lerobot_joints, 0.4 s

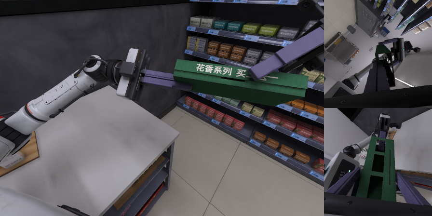R joints 107 33 -98 65 -13 97 -26, 436 -63 373, -52 73 -44, 65 0 -76, 103. L joints 44 53 -33 112 -39 53 81, 418 57 355, 0 -100 0, 77 0 64, 1. Torso joints 401. Base. Head 19 42. Camera 149 27 517, 70 24 -67, 33 -95 0
{"right_j1.pos": 107.4, "right_j2.pos": 32.8, "right_j3.pos": -98.1, "right_j4.pos": 65.0, "right_j5.pos": -13.1, "right_j6.pos": 96.6, "right_j7.pos": -26.5, "right_grip.pos": 81, "left_j1.pos": 44.3, "left_j2.pos": 53.0, "left_j3.pos": -33.2, "left_j4.pos": 111.6, "left_j5.pos": -38.9, "left_j6.pos": 53.2, "left_j7.pos": 81.1, "left_grip.pos": 1, "t1.pos": 401.5, "forward.pos": 0.0, "left.pos": 0.0, "turn_left.pos": 0.0, "pan.pos": 19.1, "tilt.pos": 41.9}

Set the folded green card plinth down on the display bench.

{"right_j1.pos": 107.4, "right_j2.pos": 32.7, "right_j3.pos": -98.1, "right_j4.pos": 65.0, "right_j5.pos": -13.1, "right_j6.pos": 96.6, "right_j7.pos": -26.5, "right_grip.pos": 73, "left_j1.pos": 44.3, "left_j2.pos": 53.0, "left_j3.pos": -33.2, "left_j4.pos": 111.6, "left_j5.pos": -38.9, "left_j6.pos": 53.2, "left_j7.pos": 81.1, "left_grip.pos": 0, "t1.pos": 401.5, "forward.pos": 0.0, "left.pos": 0.0, "turn_left.pos": 0.0, "pan.pos": 19.1, "tilt.pos": 41.9}
